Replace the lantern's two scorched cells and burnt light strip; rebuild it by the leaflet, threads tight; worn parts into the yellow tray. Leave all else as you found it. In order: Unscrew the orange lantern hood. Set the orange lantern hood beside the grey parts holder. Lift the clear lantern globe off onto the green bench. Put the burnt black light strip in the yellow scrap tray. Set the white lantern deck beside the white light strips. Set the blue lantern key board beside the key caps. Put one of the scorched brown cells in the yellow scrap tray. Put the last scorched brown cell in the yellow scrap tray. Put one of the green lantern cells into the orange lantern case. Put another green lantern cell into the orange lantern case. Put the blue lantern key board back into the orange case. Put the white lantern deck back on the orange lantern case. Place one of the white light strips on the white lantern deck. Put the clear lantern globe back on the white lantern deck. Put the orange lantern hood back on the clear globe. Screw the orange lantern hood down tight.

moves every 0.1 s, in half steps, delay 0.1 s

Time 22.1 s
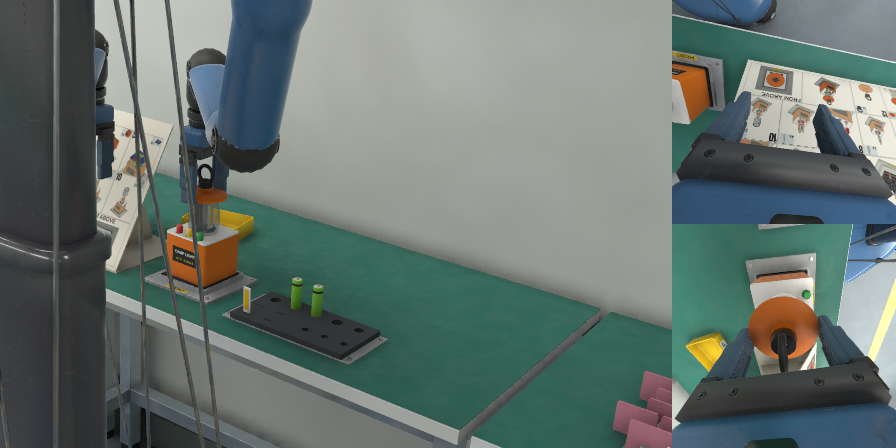C520 R452652685499600501459500409082e475602608 L396650702500600500418500558080e396611625

R502502498498390498500
R504502498500390498500
R504502498500388500500
R504502498498390500500
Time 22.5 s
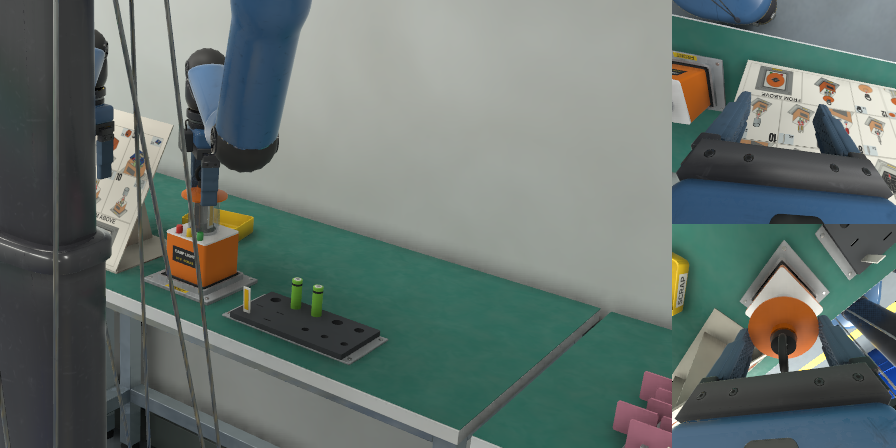C520 R452652684500600500541501409082e475602608 L396650702500600500418500558080e396612625

R504502498498390500500
R504502498500390498500
R504500500500390498500
R504500500500398498512
